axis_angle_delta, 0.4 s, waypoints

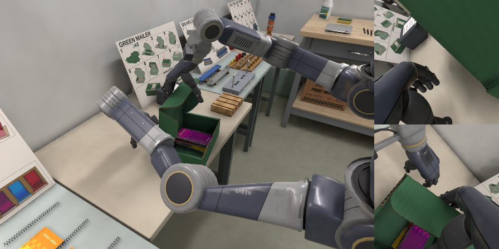R 570 -63 1008, -23 -5 -97, 95 18 -23, 96, tips 15 -8 124, 21 105 125, 4 102 125, -12 102 121, -28 103 102. L 689 32 867, 14 2 -99, -19 98 -1, 60, tips 15 -9 125, 21 -84 125, 4 -84 125, -13 -85 122, -27 -87 109. Base. Camera 211 515 1402, 42 -69 -59, -86 -52 0

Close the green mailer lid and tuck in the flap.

right position: 1.3 -0.2 1.9; rotation: -0.19 0.98 0.03 14.7; gripper: 7.8; thumb: 0.0 1.6 0.2; index: 0.0 -0.8 0.3; middle: 0.0 -0.7 0.1; ring: 0.0 -0.5 0.0; little: 0.0 0.0 0.0
left position: 0.0 0.0 0.0; rotation: -0.68 0.72 -0.12 0.1; thumb: 0.0 0.0 0.0; index: 0.0 0.0 0.0; middle: 0.1 0.0 0.0; ring: 0.0 0.0 0.0; little: 0.0 -0.1 0.0
base: 0.0 0.0 0.0
